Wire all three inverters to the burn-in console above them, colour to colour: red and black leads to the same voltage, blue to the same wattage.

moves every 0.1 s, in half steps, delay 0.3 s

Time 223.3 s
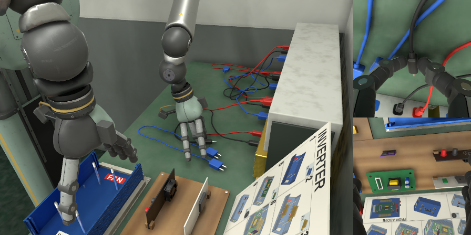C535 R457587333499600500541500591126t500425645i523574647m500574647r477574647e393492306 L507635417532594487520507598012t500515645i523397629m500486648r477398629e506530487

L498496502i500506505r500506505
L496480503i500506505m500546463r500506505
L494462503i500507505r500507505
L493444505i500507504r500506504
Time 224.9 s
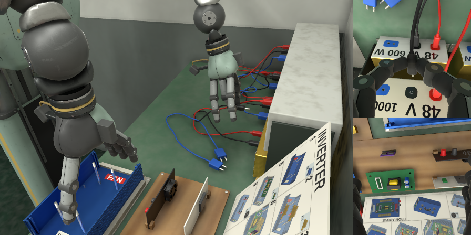C535 R457587333499600500541500591126t500425645i523574647m500574647r477574647e393492306 L533600410527594478548507588007t500513644i523422645m500488646r477419644e506510496

hold
hold
hold
hold
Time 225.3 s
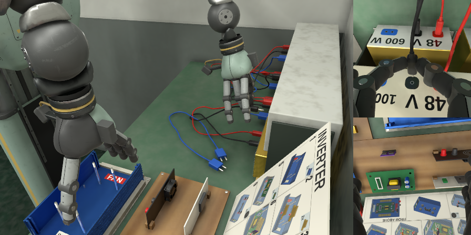C535 R457587333499600500541500591126t500425645i523574647m500574647r477574647e393492306 L538601408527594478548507587007t500513644i523423645m500488646r477421645e506511494

hold
L504500497
L511500494500502500500
L513500494500504500500
L513500494
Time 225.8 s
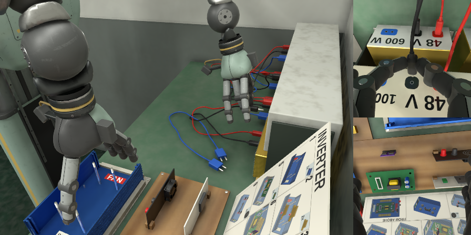C535 R457587333499600500541500591126t500425645i523574647m500574647r477574647e393492306 L538601408527594478548507587007t500513644i523423645m500488646r477421645e506511494

L511500494
L511500494e500498484
L510498497
L508496499
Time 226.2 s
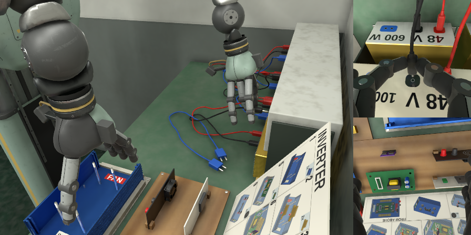C535 R457587333499600500541500591126t500425645i523574647m500574647r477574647e393492306 L541601406527594478550506587007t500513644i523423645m500488646r477421645e506511492

L506498499
L504498499
hold
hold
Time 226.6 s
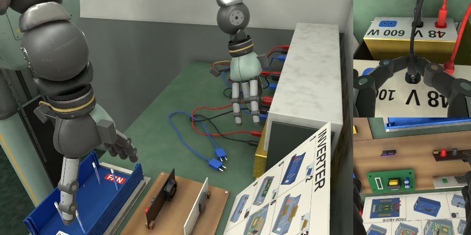C535 R457587333499600500541500591126t500425645i523574647m500574647r477574647e393492306 L543601405527594478550506586007t500513644i523423645m500488646r477421645e506511490

hold
L510502497
L517502493
L521502493
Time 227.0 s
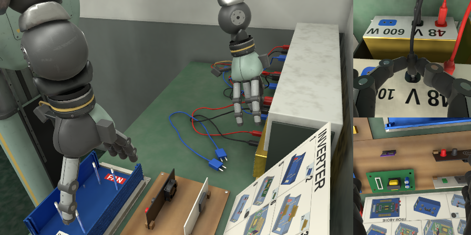C535 R457587333499600500541500591126t500425645i523574647m500574647r477574647e393492306 L544601405527594478550507586007t500512643i523423645m500488646r477421645e506511490

L525502492
L523502493t500470482m500547463r500501500
hold
hold
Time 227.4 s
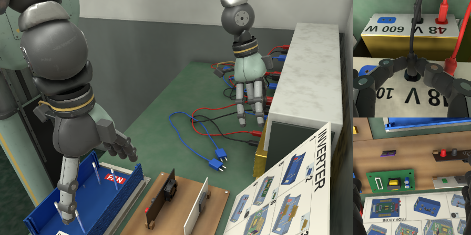C535 R457586333499600500541500591126t500425645i523574647m500574647r477574647e393492306 L546601404526594478550506586007t500512643i523423645m500488646r477421645e506511488

L502502500
L493500505
L491500505
hold
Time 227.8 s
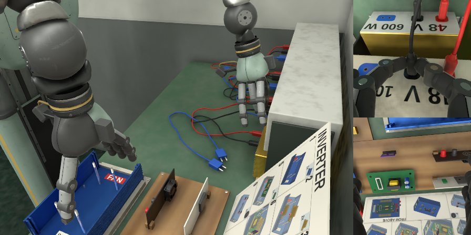C535 R457587333499600500541500591126t500425645i523574647m500574647r477574647e394492306 L546601404526594478550507586007t500512643i523423645m500488646r477422645e506511488

hold
hold
Lt500476487m500538476
Lt500491496m500515494
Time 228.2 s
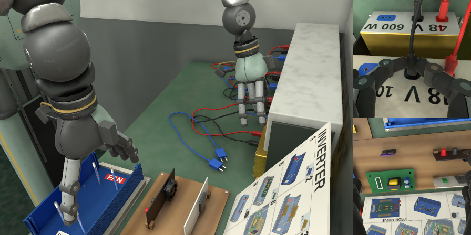C535 R458587332499600500541500591126t500425645i523574647m500574647r477574647e393492306 L546601404527594477550507587007t500512643i523423645m500488646r477422645e506511489

Lt500501500m500500501
Lm500500499
Lm500500499
Lt500500499m500500499
Lt500503500i500497499m500497500r500497499
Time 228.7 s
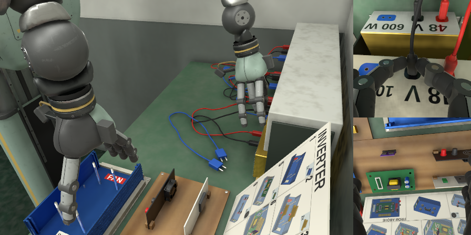C535 R457587333499600500541500591126t500425645i523574647m500574647r477574647e393492306 L546601404527594477550507587011t500514644i523423645m500486647r477422645e506511489

Lt500508500i500490495m500493499r500490495
Lt500514501i500486493m500488500r500484491
Lt500511501i500486492m500491500r500482489
Lt500506501i500488492r500487491
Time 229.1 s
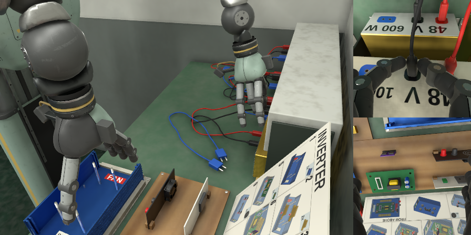C535 R457587333499600500541500591126t500425645i523574647m500574647r477574647e393492306 L545601405527594478550507586017t500517644i523419643m500483646r477419644e506511489

Li500489492r500491493
L498496502i500491493r500495495
L491478505r500496497
L481460509500502500500
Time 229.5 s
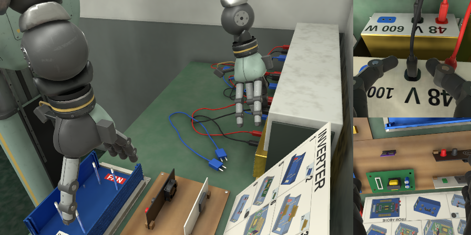C535 R457587333499600500541500591126t500425645i523574647m500574647r477574647e393492306 L545601404527594478550507586035t500527645i523403634m500474647r477401633e506511489

L471460508500510500500
L467472507500518500500
L466486503500526500500e498488514
L470494500500532500500e498490514
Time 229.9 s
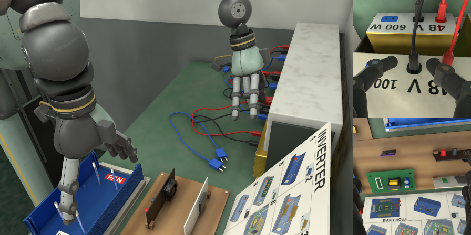C535 R457587333499600500541500591126t500425645i523574647m500574647r477574647e393492306 L542595405526594477552506585036t500527645i523399630m500474647r477397629e506508492

L470500502500534500500
L468504501498534500500
L468508501500534500500
L468514503500534500500
